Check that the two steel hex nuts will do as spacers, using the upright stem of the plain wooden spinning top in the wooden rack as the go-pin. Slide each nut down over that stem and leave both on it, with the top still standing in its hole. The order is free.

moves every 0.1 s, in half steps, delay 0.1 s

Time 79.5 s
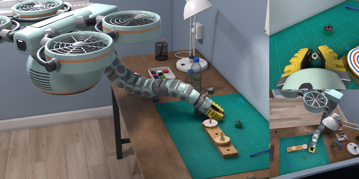C526 R588734643581554479474501403018e510712675

R498506496499500502496
hold
hold
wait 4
R498502496
R498500496
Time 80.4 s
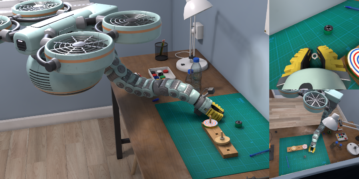C526 R588734643581554479474501403016e510712675

R498496496
R497492498
R498486499
R502482501
R502478501
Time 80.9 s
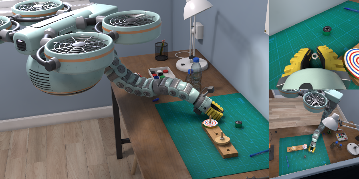C526 R587732643581554478474500403016e510711675

R502474501
R499474502
R500482500
hold
hold
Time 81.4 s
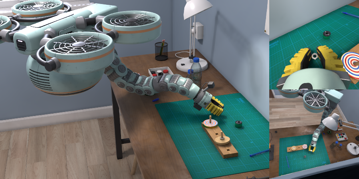C526 R587727643581555479474500403016e511709675

hold
R500484500
R502466501498502499500
R502446501498504496500
R500436500495506494500
R497426485491512488500
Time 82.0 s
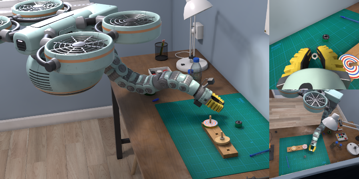C526 R587721643581553477473500404016e512706676

R491428466488516483500
R484450442487516480500
R477472422486518479500
R474490412486518479500
R473498414486518479500
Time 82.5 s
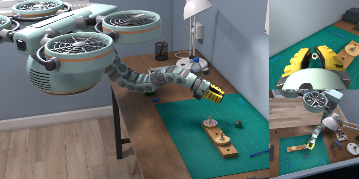C526 R584707632584539462461495408016e512705674

R473502414485516481500
R473502414486516482500
R474502412487516480500
R474500415487516480500
R475502421486516482500
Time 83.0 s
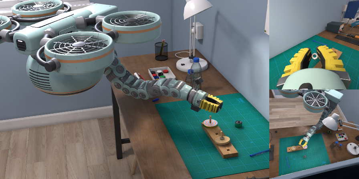C526 R578707610582519446447492416016e506709664

R477502432489514484500
R482502448493510490500
R486502462496506495500
R495500481
R499502494
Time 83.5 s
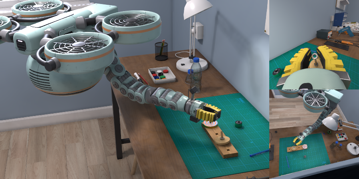C526 R573707594577505437437492423016e503709655

hold
hold
hold
R500510500e500512500
R500528500e500528500
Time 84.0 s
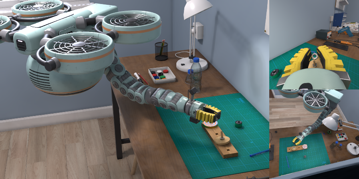C526 R573707593577505437437492423016e503709654

R500544500e500540500
R500548500498500499500e498546499
R498540499e500548500
R498520496e506536502
Re509518504
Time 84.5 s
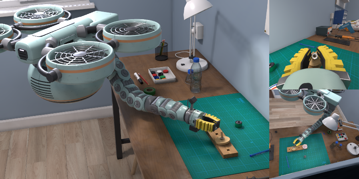C526 R572718593577505437437492423016e502719653

R501502498
R500494497e502498497
Re510500507
R500504500e498504499
hold
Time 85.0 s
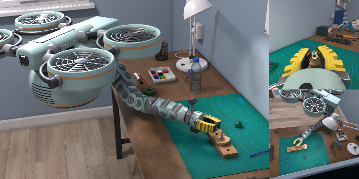C526 R573720593578505437438492422016e502721653

R497492498
hold
R500500500
hold
hold
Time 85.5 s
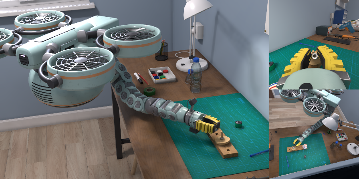C526 R572719593577505437437492423016e502721653

hold
hold
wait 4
R509498494502500501500
R517494491
R524490488
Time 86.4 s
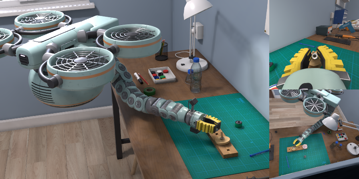C526 R573719592577505437437492423016e503721653

R520492490
R512494494
R504504498500500503500
R501508498
R501506498
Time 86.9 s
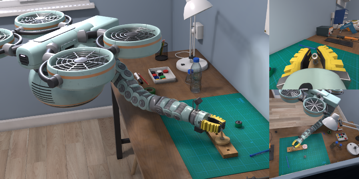C526 R577718590577506437437492423016e507717651

R502504497
hold
R502500497
R505500496e504488495
hold
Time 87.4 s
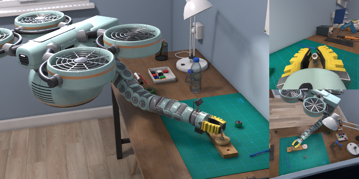C526 R578719590577506437437492423016e508717651

hold
R499502502
hold
hold
hold
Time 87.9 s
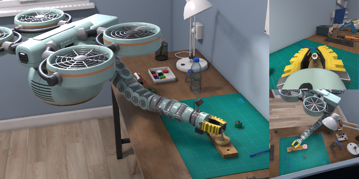C526 R578719589577507437437492423016e508716651

hold
R500498500
hold
hold
hold
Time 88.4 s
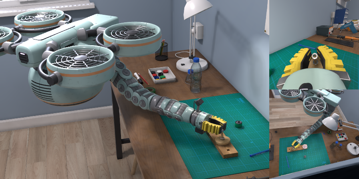C526 R578719589577507437437492423016e508716651

hold
R501500498505500504500
R503500500510498507500
R502498497511500509500
R502498497510500510500
R502500497511500511500
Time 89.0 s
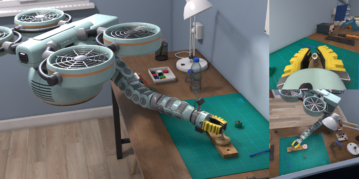C526 R578718589577512438438493422016e509713650

R501502498511500511500
R501500498511500511500
R501502498510500513500
R502500497509500512500
R501498496510502510500
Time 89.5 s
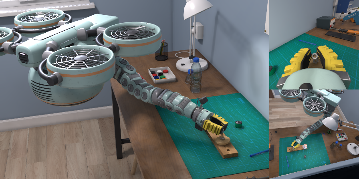C526 R579719589576526440439494421016e511707650

R501500498510500510500
R503502500510500510500e516462502
R502502497510500513500
R502502497513502515500
R503502500512500514500
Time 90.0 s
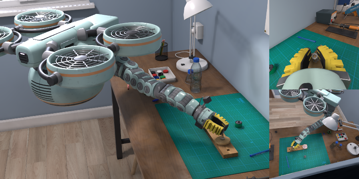C526 R579719588573537442439495421016e514698649

R502504501510500510500
R500506500505500506500
R500508500
R501508498
R501508498
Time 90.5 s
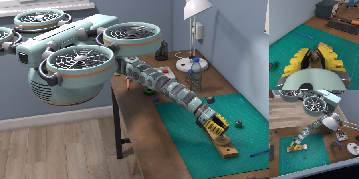C526 R580720588569547445439496420016e517690648

R500508497
R501510498
R501510498497500500500
R503508500
R502510501
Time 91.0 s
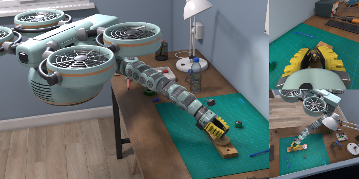C526 R580722588569546444439495421016e518691648

R500508500
R500506500
hold
hold
R500500500500500500513
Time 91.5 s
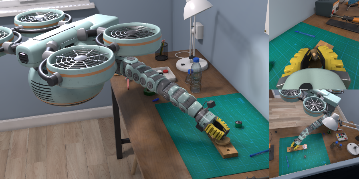C526 R580724588569546444439495421016e518692648

R500500500
hold
hold
hold
R499490502
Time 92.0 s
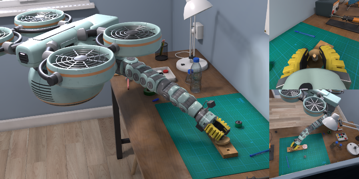C526 R580724588569546444439495421030e518692648

R498474503
R494450505
R491430508e503446520
R487418510
R484422518
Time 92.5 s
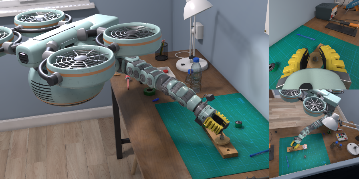C526 R579715588569546444439494421030e518687650

R482434517502500501500
R485452513e495478516
R491470506e497494508
R496488502
hold
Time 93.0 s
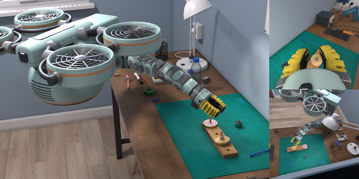C526 R575699592569546444439495421030e516677655

hold
hold
R500500500
hold
hold
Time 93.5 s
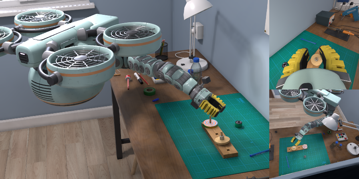C526 R575699592569546444440495421030e516677655

hold
hold
hold
hold
hold
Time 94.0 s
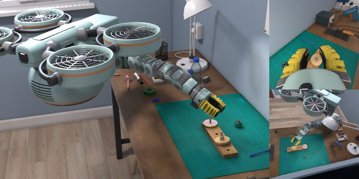C526 R575699592569546444440495421030e516677655

done
